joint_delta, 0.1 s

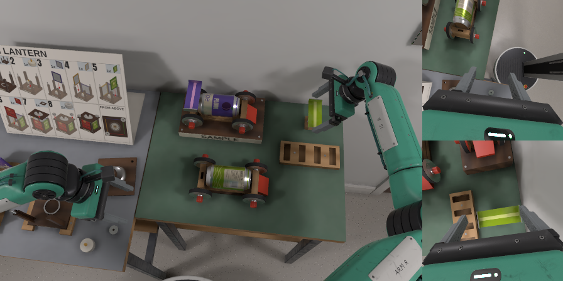R joints 44 55 -40 66 -88 83 -81, 639 -497 102, 9 47 -88, 98 -21 -1, 108. L joints 55 37 -63 132 78 -83 166, 383 32 229, -8 -47 -88, -98 18 0, 66. Torso joints 749. Camera 142 -183 1046, 42 0 -91, -9 -100 -4

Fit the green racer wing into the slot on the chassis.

R500497499494498497499500
